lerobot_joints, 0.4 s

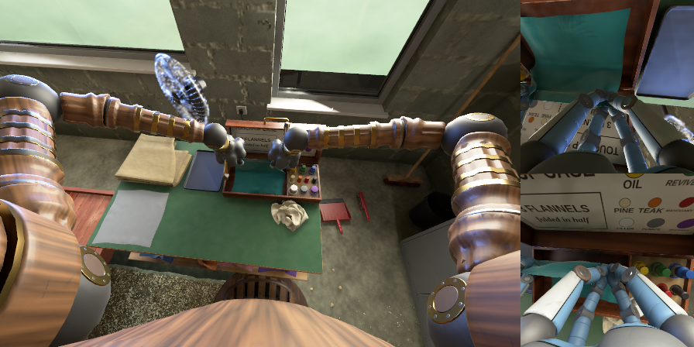R joints 36 79 -113 114 47 -65 -135, 646 -42 964, 36 14 -92, -62 -70 -35, 0, tips 0 -10 180, 11 -1 182, 1 9 179, -12 4 179. L joints 44 89 -122 118 47 -52 45, 647 141 964, 37 -14 -92, -61 70 -36, 0, tips 0 9 182, 12 2 183, -1 -9 183, -14 -3 181. Torso joints 477. Camera 105 3 1708, 53 4 -85, 7 -100 0
{"right_j1.pos": 35.9, "right_j2.pos": 79.3, "right_j3.pos": -113.4, "right_j4.pos": 114.3, "right_j5.pos": 47.1, "right_j6.pos": -64.6, "right_j7.pos": -135.1, "right_grip.pos": 0, "right_thumb_x.pos": 0.0, "right_thumb_y.pos": -9.8, "right_thumb_z.pos": 180.0, "right_index_x.pos": 11.1, "right_index_y.pos": -0.8, "right_index_z.pos": 182.0, "right_middle_x.pos": 1.0, "right_middle_y.pos": 8.6, "right_middle_z.pos": 179.0, "right_ring_x.pos": -12.4, "right_ring_y.pos": 4.0, "right_ring_z.pos": 179.5, "left_j1.pos": 44.4, "left_j2.pos": 88.8, "left_j3.pos": -121.7, "left_j4.pos": 117.9, "left_j5.pos": 47.4, "left_j6.pos": -52.4, "left_j7.pos": 44.9, "left_grip.pos": 0, "left_thumb_x.pos": 0.0, "left_thumb_y.pos": 9.2, "left_thumb_z.pos": 181.7, "left_index_x.pos": 11.9, "left_index_y.pos": 2.2, "left_index_z.pos": 182.7, "left_middle_x.pos": -1.5, "left_middle_y.pos": -8.8, "left_middle_z.pos": 183.3, "left_ring_x.pos": -13.7, "left_ring_y.pos": -3.3, "left_ring_z.pos": 180.9, "t1.pos": 477.3}

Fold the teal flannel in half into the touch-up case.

{"right_j1.pos": 35.5, "right_j2.pos": 78.9, "right_j3.pos": -113.7, "right_j4.pos": 113.8, "right_j5.pos": 46.7, "right_j6.pos": -64.8, "right_j7.pos": -134.7, "right_grip.pos": 0, "right_thumb_x.pos": 0.0, "right_thumb_y.pos": 3.7, "right_thumb_z.pos": 172.5, "right_index_x.pos": -11.5, "right_index_y.pos": 0.2, "right_index_z.pos": 168.5, "right_middle_x.pos": 0.1, "right_middle_y.pos": -8.9, "right_middle_z.pos": 168.5, "right_ring_x.pos": 5.3, "right_ring_y.pos": 0.2, "right_ring_z.pos": 169.0, "left_j1.pos": 44.3, "left_j2.pos": 88.3, "left_j3.pos": -122.0, "left_j4.pos": 117.6, "left_j5.pos": 46.9, "left_j6.pos": -52.7, "left_j7.pos": 45.1, "left_grip.pos": 0, "left_thumb_x.pos": 0.0, "left_thumb_y.pos": -22.0, "left_thumb_z.pos": 160.5, "left_index_x.pos": -30.9, "left_index_y.pos": 0.3, "left_index_z.pos": 150.4, "left_middle_x.pos": 0.3, "left_middle_y.pos": 35.7, "left_middle_z.pos": 151.4, "left_ring_x.pos": 26.3, "left_ring_y.pos": 0.3, "left_ring_z.pos": 151.4, "t1.pos": 477.3}
